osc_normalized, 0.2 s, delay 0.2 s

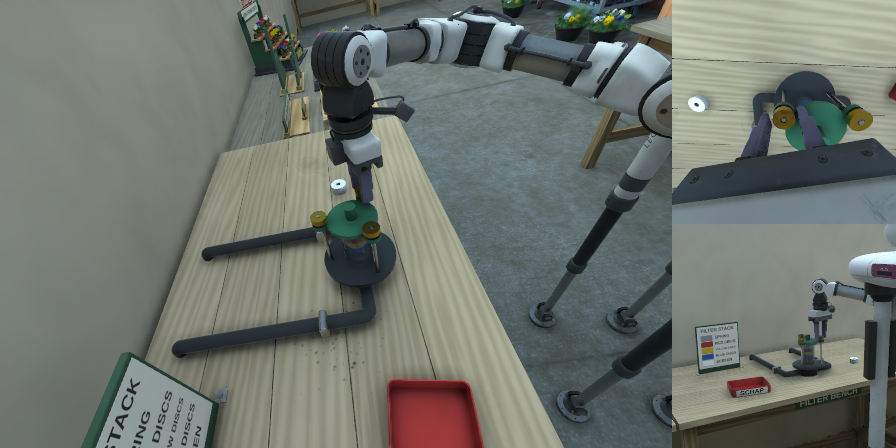R 751 93 179, 0 0 -100, -47 88 0, 37. Base. Camera 673 526 534, 23 -68 -70, -97 -14 -19

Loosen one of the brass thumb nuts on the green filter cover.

[0.000, 0.001, 0.000, 0.000, 0.000, -0.483, 0.33, 0.000, 0.000, 0.000]
